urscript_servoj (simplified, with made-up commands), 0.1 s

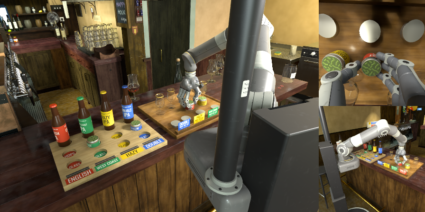R joints 42 59 52 87 -71 71 -101, 671 -90 47, 0 0 -100, -27 96 0, 56, tips 0 -41 176, 30 20 178, 0 38 178, -30 23 178. Torso joints 987. Base. Camera -376 403 622, 85 -25 -46, -29 -95 -4
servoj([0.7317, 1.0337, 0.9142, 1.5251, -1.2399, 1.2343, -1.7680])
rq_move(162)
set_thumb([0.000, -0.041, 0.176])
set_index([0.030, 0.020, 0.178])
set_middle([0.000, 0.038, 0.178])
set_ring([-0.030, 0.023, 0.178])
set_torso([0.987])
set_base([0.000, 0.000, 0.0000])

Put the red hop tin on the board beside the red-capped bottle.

rq_move(194)
set_thumb([0.000, -0.015, 0.169])
set_index([0.030, 0.009, 0.174])
set_middle([0.000, 0.024, 0.175])
set_ring([-0.030, 0.009, 0.174])
set_base([0.000, 0.000, 0.0005])
